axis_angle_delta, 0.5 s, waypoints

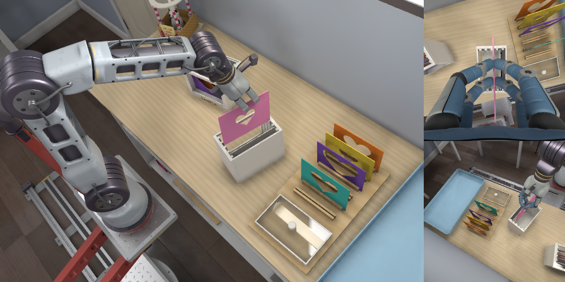R 739 -163 325, 30 -8 -95, -24 -97 0, 0, tips 18 -7 146, 18 6 146, -18 7 146, -18 -8 146. Base. Camera 331 -719 1195, 24 51 -83, 72 -67 -21

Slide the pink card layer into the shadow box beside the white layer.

position: 0.0 -0.1 -0.5; rotation: -0.02 0.01 -1.00 0.2; thumb: 0.0 0.2 -0.1; index: 0.0 -0.4 -0.2; middle: 0.0 -0.4 -0.2; ring: 0.0 0.5 -0.2
